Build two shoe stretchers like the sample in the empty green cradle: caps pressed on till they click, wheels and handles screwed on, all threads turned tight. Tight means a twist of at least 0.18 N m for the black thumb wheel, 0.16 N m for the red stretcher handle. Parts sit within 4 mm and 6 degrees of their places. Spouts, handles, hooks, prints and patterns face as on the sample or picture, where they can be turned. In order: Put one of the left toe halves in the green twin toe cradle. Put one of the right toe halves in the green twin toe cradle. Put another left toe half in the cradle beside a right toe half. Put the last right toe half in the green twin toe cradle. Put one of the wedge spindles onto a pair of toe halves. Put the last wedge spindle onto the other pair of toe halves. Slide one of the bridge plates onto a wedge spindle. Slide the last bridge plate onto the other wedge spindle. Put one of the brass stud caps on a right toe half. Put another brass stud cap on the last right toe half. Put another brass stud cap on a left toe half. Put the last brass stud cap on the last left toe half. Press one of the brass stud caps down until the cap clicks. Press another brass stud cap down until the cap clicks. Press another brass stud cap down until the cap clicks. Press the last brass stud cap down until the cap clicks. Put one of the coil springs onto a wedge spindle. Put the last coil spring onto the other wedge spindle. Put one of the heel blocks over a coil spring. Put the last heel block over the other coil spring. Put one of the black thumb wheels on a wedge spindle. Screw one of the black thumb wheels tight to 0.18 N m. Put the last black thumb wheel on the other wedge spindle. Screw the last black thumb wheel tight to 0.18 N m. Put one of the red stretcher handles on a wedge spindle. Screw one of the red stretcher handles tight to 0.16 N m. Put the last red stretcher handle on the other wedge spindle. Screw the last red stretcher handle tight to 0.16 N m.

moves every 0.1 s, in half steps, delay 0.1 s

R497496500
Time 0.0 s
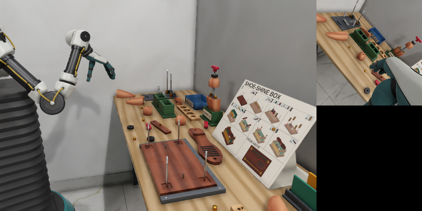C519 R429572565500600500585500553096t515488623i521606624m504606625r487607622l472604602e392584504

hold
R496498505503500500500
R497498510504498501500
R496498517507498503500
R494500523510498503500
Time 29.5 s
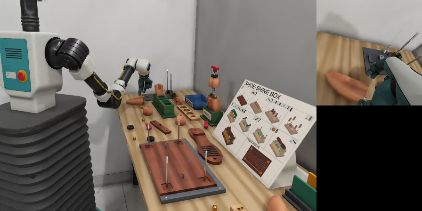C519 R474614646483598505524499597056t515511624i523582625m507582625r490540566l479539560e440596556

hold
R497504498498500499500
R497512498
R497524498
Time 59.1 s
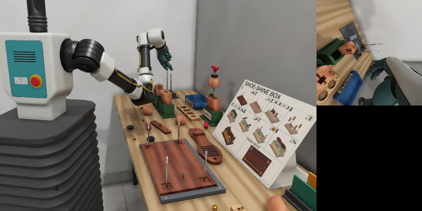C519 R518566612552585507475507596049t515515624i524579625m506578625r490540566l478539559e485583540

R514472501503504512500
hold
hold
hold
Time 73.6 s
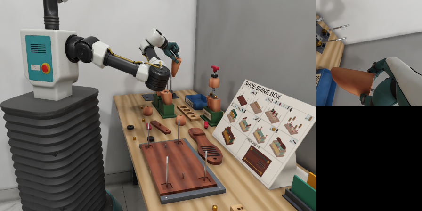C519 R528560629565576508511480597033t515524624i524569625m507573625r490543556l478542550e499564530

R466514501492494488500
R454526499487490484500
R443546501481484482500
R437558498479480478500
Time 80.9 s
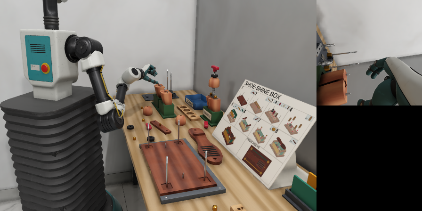C519 R497587629577549540486451586056t515511625i523582625m506582625r490540566l479539560e447611521

hold
Rt500496500i499505501m499492497
Rt500488501i496513501m498477485
Rt500481499i495516500m499464463
Rt500481498i494514498m501473458
Ri495511498m501487471
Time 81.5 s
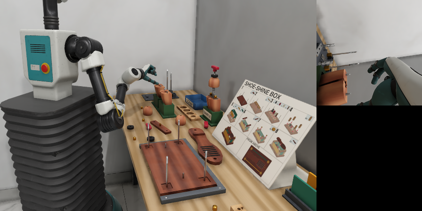C519 R497587629577549540486451586062t515496625i519597626m505550598r490540566l479539560e446611521

hold
Rm500499494
hold
hold
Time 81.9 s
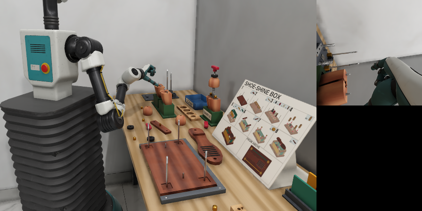C519 R497588629577549540486451586072t515488623i515605623m506543576r490540566l479539560e446611521

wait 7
Rt500503501i500494502
Rt500512501i500481497
Rt500511501i500483497
Rt500512500i500487490
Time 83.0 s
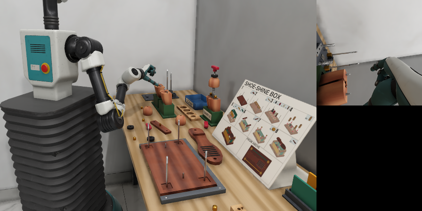C519 R497588629577549540486451586057t515495625i515591624m506543575r490540566l479539560e446611521

Rt500509495i501488485
Rt500511489i501489488
Rt500512483i501490493
Rt500511487i501491499
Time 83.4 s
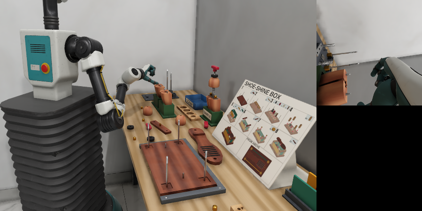C519 R497588629577549540486451586035t516510617i516575608m506543575r490540566l479539560e446611521

Rt501512493i501495500
Rt501510498i500495500
Rt501506499i500499499
Rt500498499i501497499m500500498r500501499l500501498
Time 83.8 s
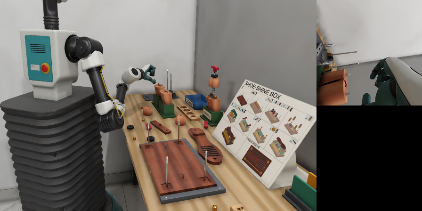C519 R497588629577549540486451586017t517524607i517568608m506543575r490540566l479539560e446611521

Rt500499500i500498500m501500500r500501500l500501500
Rt500502500
Rm500500501r500500501l500499501
hold
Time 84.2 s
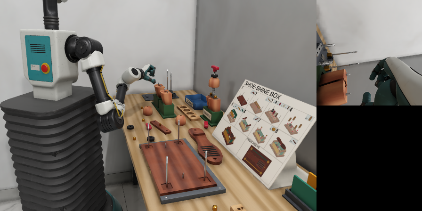C519 R497588629577549540486451586015t517524607i517566608m507543574r490541566l479540560e446611521

Rt500502499i500498499m500500498r500500499l500500499
R501498508498502499500t501500500i500499500m500501500r500499500l501500500
R503498518498504499500t500502499i500498499m500500498r500500498l501500499
R508496535500506497500t501501500i500501500m500500501r500500501l500500501
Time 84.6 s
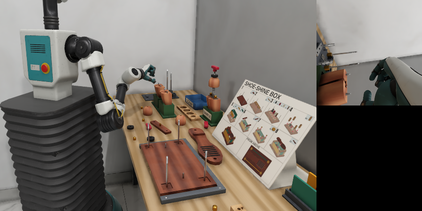C519 R497588630578549539487452587013t517526606i517565607m506544574r490540566l479539559e444613525

R512496548498510496500t500501500
R517496559495512496500r500500501
R517496562493512497500
R517498562489514494500
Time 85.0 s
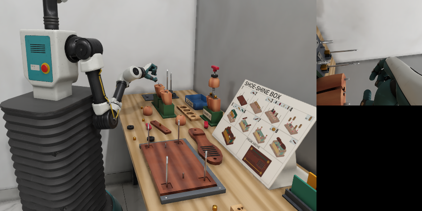C519 R501587641582548532492454588012t517528606i518566607m506543574r490540566l478539560e434617547

R518500563486516492500l500500499
R517504562483516492500
R514508562481516492500
R512512561481518492500
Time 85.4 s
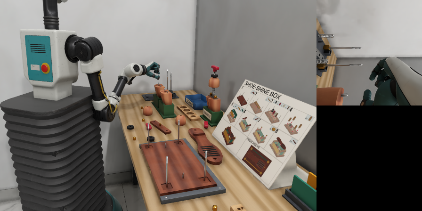C519 R505588652587546519500463593012t517528606i518566607m506543574r490540566l478539560e430616564

R512516561481518492500
R511520560482518493500
R509524556482518493500
R509530553482518493500
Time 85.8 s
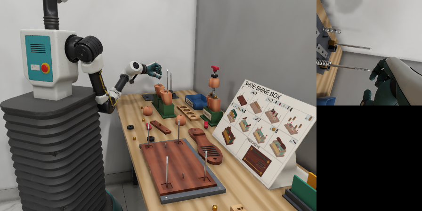C519 R508592665590543500511476597012t517528606i518566607m506543574r490540566l478539559e428610580

R510534552483516496500
R512536548484514498500
R515538548484512498500
R516538544484508498500
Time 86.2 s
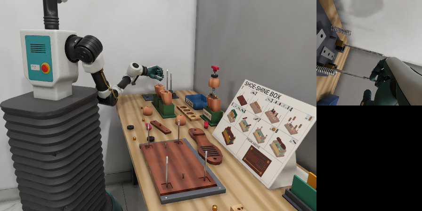C519 R511601677591538482524490597012t517528606i518566607m506543574r490540566l478539559e432601594

R516536538484506498500
R512528530488504498500
R508518519493502499500
R504508508496500499500
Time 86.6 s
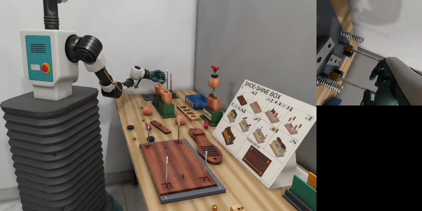C519 R514608685590535474528499596012t517528606i518566607m506543574r490540566l478539559e437594601

hold
hold
hold
hold
hold
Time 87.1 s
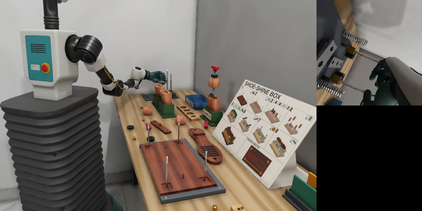C519 R515609685590534473528501596012t517528606i518566607m506543574r490540566l478539559e437594601

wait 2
R505500497501502498500
R512504494501504498500
R522508492
R526512490502502501500
R527516488502502501500
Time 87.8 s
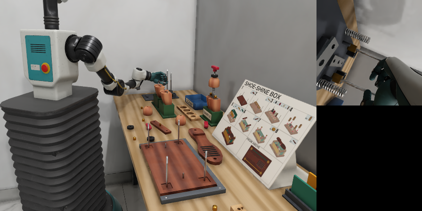C519 R519611684590534472530500595012t517528606i518566607m506543574r490540566l478539559e440593601

R526514490
R519510492
R513504493
R507500495
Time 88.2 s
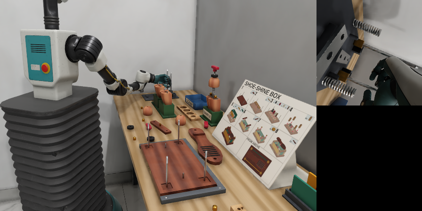C519 R524615682589534471531500595012t517528606i518566607m506543574r490540566l478539559e443593601

hold
hold
Rt500505500i500496500
hold
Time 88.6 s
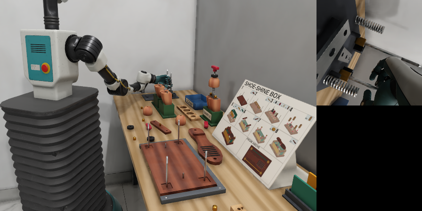C519 R525615682589534471531500595011t517528606i518565607m506543574r490540566l478539559e444593600

Ri500495500
Rt500502500i500495500
hold
Rt500502500i500495500
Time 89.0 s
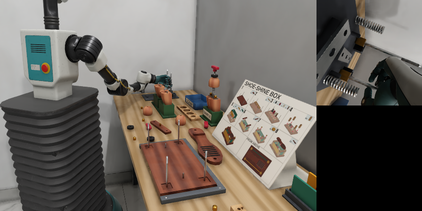C519 R525615682589534471531500595003t517533606i518559608m506543574r490540566l478539559e444593600

Rt500502500i500495500
Rt500503500i500495500
Rt500503500i500495500
Rt500499500i500499500
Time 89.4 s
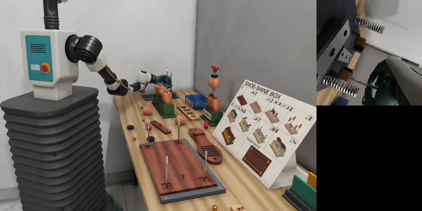C519 R525615682589534471531500595000t517535607i519555608m506543574r490540566l478539559e444593600

Rt501501498i501498498m500500499r500500499
Rt501504497i501496496m500500497r500500497l501500497
R498494499t501506497i501495497
R498486499m500500497r500500497
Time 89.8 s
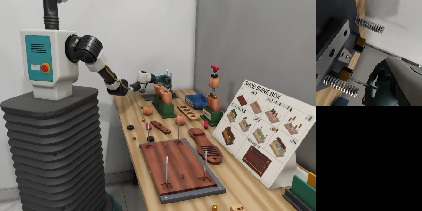C519 R525615682589534471531500595000t518536605i519554607m507543572r490540564l479539557e443593600

R498476499t500506498i501494498m500500497r500500497l501501498
R497462500i501494497m500500497r500500497l501501498
R496452499t500505498i501495497m500500497r500500497l500501498
R496456499i501494497m500500497r500500497l500500498
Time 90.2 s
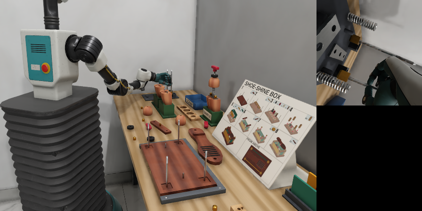C519 R525609682589534471531500595000t518536606i519553608m507543568r490540560l479540555e443593601

R497470498t500506497m500500497l500500498
R498482499i501494496m500500497r500501497l500501498
R498490499m500500497l500501498
hold
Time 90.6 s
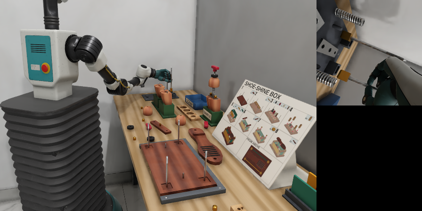C519 R525605682589534471531500595000t518536606i519553608m507544564r490541557l479541552e443593601

Rm500501499r499501499l500501499
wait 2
R498490490m500501499r500502499
R498482480
R499470466498500499500
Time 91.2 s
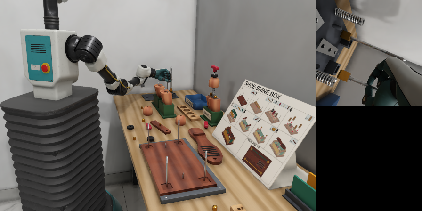C519 R525605682589534471531500595000t518536606i519553608m507545563r490542556l478542551e443593601

R499458450
R497446433497500500500
R498438419495500503500
R498438413494500508500
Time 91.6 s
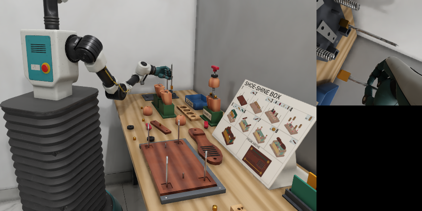C519 R525596669589534471530501595000t518536606i519553608m507545562r490543556l478542551e441601592

R497442411494502511500
R497450405496502515500
R496456402495500516500
R497462398494498513500
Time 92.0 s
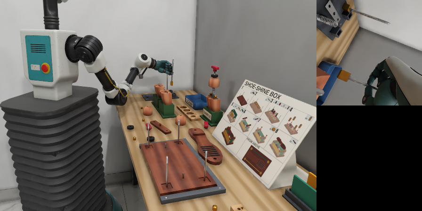C519 R525585650586541470530507595000t518536606i519553608m507545562r490543556l478542551e446605584

R496468397497498510500
R495472394498496506500
R491474396499496504500
R483480397500496503500
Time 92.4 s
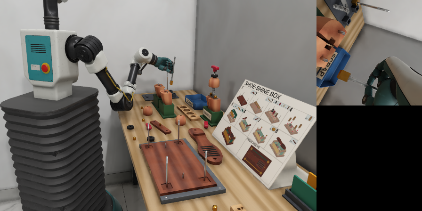C519 R524579628585546472526511596000t518536606i519553608m507545562r490543556l478542551e457608566

R472486401502496504500
R463498419503494505500
R459508442505496507500
R466510465503498505500
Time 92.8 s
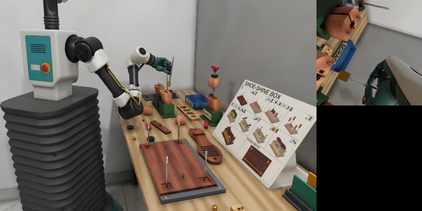C519 R518578609585548477521510597000t518536606i519553608m507545562r490543556l478542551e470603538

R475506483502500504500
R487502494500500503500
hold
R496498502
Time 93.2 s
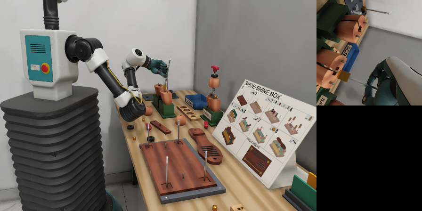C519 R515580605583551479520509598000t518536606i519553608m507545562r490543556l478542551e471601533

hold
hold
hold
hold
hold
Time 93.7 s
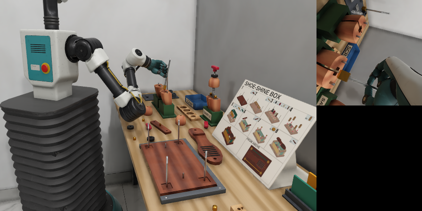C519 R515580605583551478520509598000t518536606i519553608m507545562r490543556l478542551e470602533

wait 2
R496504505502500501500
R498510503503500502500
R500512503
R503508502503500500500
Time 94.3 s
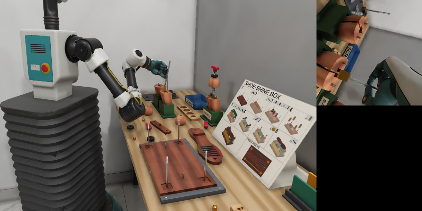C519 R515582606583552479520508598000t518536606i519553608m507545562r490543556l478542551e471601531

R505504504
R505502504
R505500504
R505500504
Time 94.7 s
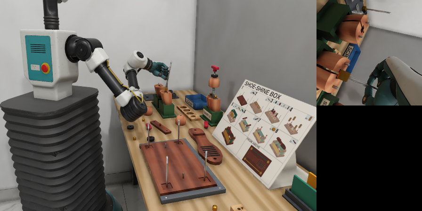C519 R517584606583552479520507598000t518536606i519553608m507545562r490543556l478542551e473599528

R502500504
R498502503500500497500
R493502502501500493500
R490502500502500491500
